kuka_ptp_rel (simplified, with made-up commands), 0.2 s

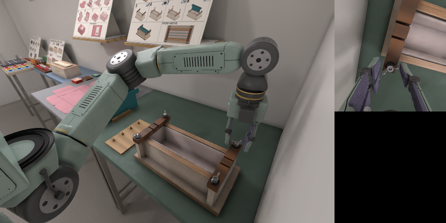R joints -17 114 81 93 65 97 -95, 644 -282 139, 0 1 -100, -26 96 1, 39. Torso joints 618. Base. Camera 252 -349 478, 64 55 -54, 62 -78 -5

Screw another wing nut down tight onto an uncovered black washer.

PTP_REL {A1 0.15, A2 -0.27, A3 -0.28, A4 -0.01, A5 0.18, A6 0.35, A7 -25.86}
